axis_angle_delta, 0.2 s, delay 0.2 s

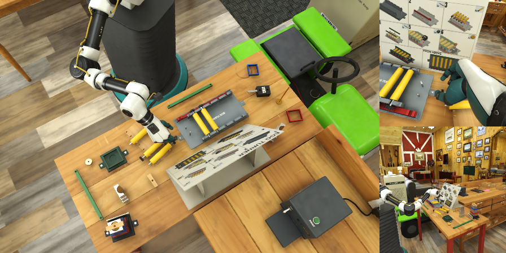R 554 -497 102, 28 44 -85, 84 -54 0, 16, tips 15 25 124, 15 69 125, 7 44 75, -10 40 66, -21 39 60. Base. Camera 816 -848 1315, -17 32 -93, 84 53 3

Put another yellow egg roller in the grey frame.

position: -0.5 -1.0 -0.6; rotation: 0.03 0.02 1.00 3.0; gripper: 1.6; thumb: 0.0 0.0 0.0; index: 0.0 -0.1 0.0; middle: 0.0 0.0 0.0; ring: 0.0 0.0 0.0; little: 0.0 0.0 0.0
base: 0.0 0.0 0.0
